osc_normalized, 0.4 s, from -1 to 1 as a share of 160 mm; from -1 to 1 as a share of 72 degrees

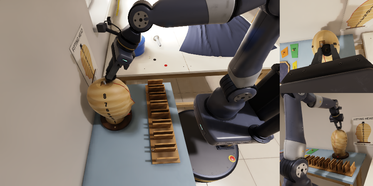R 597 -9 280, 56 10 -82, 17 -99 -1, 29. Base. Camera 489 367 627, 0 -62 -79, -100 4 -3

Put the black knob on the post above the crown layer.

[0.017, 0.013, 0.051, 0.000, 0.000, 0.000, 0.64, 0.000, 0.000, 0.000]
